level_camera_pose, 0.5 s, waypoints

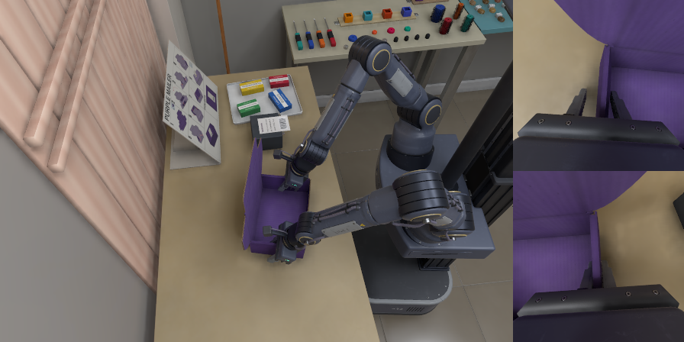R 30 1106 702, -43 90 4, 13 2 99, 12. L -9 1100 457, -45 89 9, 14 -2 99, 44. Base. Camera 1928, -4 82 57, 100 5 0
R507776426457590504513502599012 L498775364455589509514498599044 B500500500

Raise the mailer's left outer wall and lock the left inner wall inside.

R507777426455589504512502599011 L497775362454589507514500599044
